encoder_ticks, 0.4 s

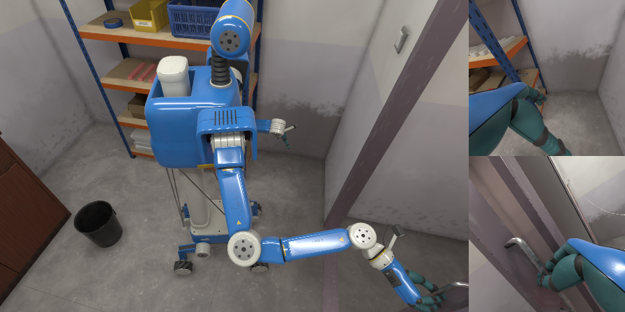R joints 3 56 7 98 -11 -61 149, 593 -646 1032, 93 -26 -25, -26 -96 0, 0, tips 14 36 125, 20 44 123, 4 47 122. L joints -9 13 -31 124 -31 -114 133, 379 218 758, 43 -3 -90, 25 -96 16, 96, tips 15 12 123, 21 -106 124, 4 -106 125. Torso joints 599. Base. Camera 83 -802 1733, 1 68 -73, 100 -3 -1
2087,2689,2129,3157,1920,1349,3743,0,14,36,125,20,44,123,4,47,122,1949,2199,1692,3463,1695,750,3558,96,15,12,123,21,-106,124,4,-106,125,599,0,0,2048

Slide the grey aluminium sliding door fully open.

2076,2697,2147,3134,1927,1374,3745,0,19,70,110,19,31,116,4,46,121,1950,2197,1685,3463,1688,745,3560,96,15,12,123,21,-106,124,4,-106,125,599,0,0,2048
